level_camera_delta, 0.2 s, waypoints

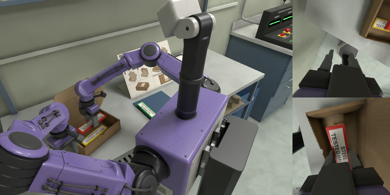R -282 746 766, -1 100 0, -79 0 61, 44. L -311 679 514, 0 100 -1, 57 0 82, 49. Base. Camera 856, 0 61 79, 100 1 0

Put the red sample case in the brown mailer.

R500520500501501500490 L499500500501500501500 B500500500
